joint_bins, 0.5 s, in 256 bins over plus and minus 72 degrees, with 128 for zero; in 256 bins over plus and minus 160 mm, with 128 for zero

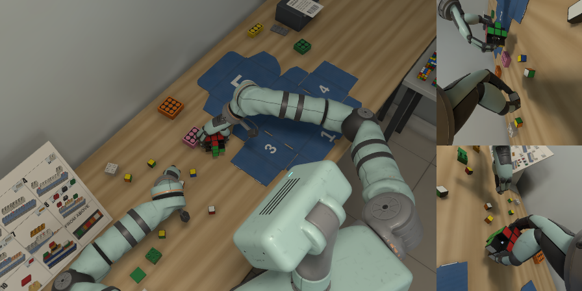R joints 73 48 -55 86 106 -68 -2, 584 -87 80, 0 0 -100, 39 92 0, 50, tips 10 10 104, 21 72 105, 6 72 105. L joints 65 49 -60 116 51 -83 44, 548 102 63, 42 32 -85, -62 78 -1, 7, tips 13 -24 104, 13 -50 106, 5 -38 53. Torso joints 184. Base. Camera -49 247 1185, 47 -26 -84, -49 -87 -1

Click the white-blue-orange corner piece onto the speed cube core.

120 126 130 119 125 134 115 172 124 92 140 129 147 131 129 149 133 131 95 117 127 124 92 157 0 128 128 128 128 128 128 128 128 128 128 128 128 128
